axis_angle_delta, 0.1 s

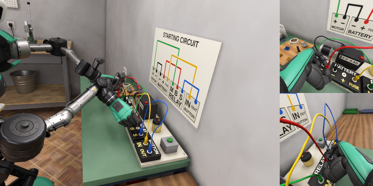R 670 -99 74, 68 10 -73, 20 -98 6, 1, tips 18 34 107, 18 56 109, 6 45 63, -10 43 56, -22 42 51. L 607 111 102, 50 -45 -74, -67 -74 0, 2, tips 18 -33 107, 20 -55 108, 6 -45 63, -10 -43 56, -22 -42 51. Base. Camera 507 -683 482, 23 88 -41, 97 -21 9

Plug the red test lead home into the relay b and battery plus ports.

right position: 0.3 0.0 -0.7; rotation: -0.95 -0.24 -0.19 0.2; gripper: 0.0; thumb: 0.1 0.8 -0.4; index: 0.2 -0.8 -0.4; middle: 0.0 0.0 0.0; ring: -0.1 0.0 0.0; little: 0.0 0.0 0.0
left position: 0.0 0.0 0.0; gripper: 0.0; thumb: 0.0 -0.4 -0.4; index: 0.1 0.9 -0.5; middle: 0.0 0.0 0.0; ring: 0.0 0.0 0.0; little: 0.0 0.0 0.0
base: 0.0 0.0 0.0
